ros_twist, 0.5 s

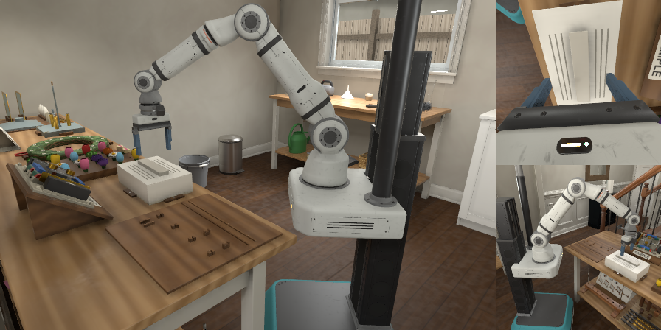R 634 -26 135, 0 0 -100, 72 69 0, 97. Base. Camera 257 1040 459, 5 -94 -33, -100 -6 0

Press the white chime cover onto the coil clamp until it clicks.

twist: {linear: {x: -0.172, y: 0.005, z: 0.108}, angular: {x: 0.00, y: 0.00, z: 0.00}}
gripper: {position: 0.110}
cmd_vel: {linear: {x: 0.000, y: 0.000}, angular: {z: 0.000}}
